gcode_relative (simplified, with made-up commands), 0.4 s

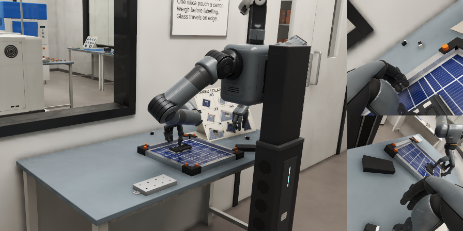R 298 -294 75, 0 0 -100, -9 100 0, 39, tips 17 19 124, 26 75 125, 6 74 125, -13 40 66. L 403 119 45, -1 -9 -100, -100 1 1, 51, tips 17 -13 124, 27 -81 125, 6 -81 125, -13 -40 67. Base. Camera -853 1375 620, 69 -68 -24, -69 -72 4

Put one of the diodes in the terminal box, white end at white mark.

T1 G91 G1 X0.0 Y0.0 Z0.0 A0.0 B0.0 C0.0 S39.3
T2 G91 G1 X21.4 Y-13.8 Z16.2 A0.5 B0.0 C-1.0 S42.9
T2 M100 (thumb) 0.2 -2.0 -0.2
T2 M100 (index) -0.6 1.8 -0.1
T2 M100 (middle) 0.0 1.5 0.0
T2 M100 (ring) 0.2 0.0 1.0
